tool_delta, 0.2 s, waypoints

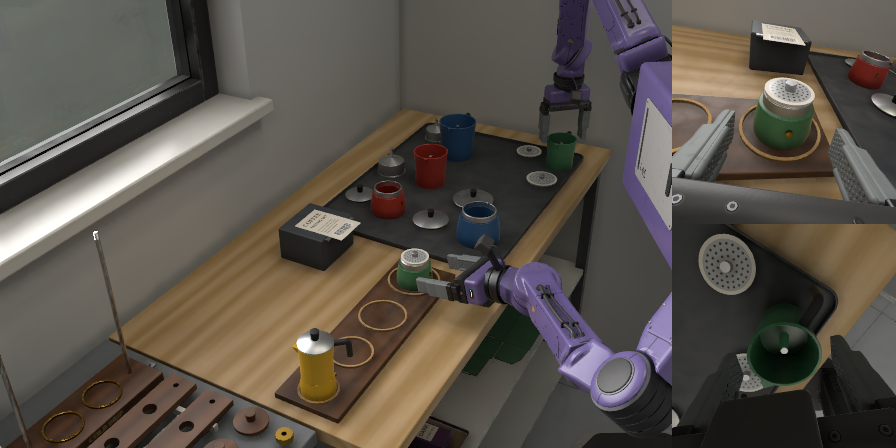R 506 849 1751, 0 100 0, 99 0 14, 85. L 155 884 1242, -72 26 65, 67 0 74, 88. Camera 940, -2 52 85, 100 5 0

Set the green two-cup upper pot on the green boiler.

R501499520500500500500 L500501500
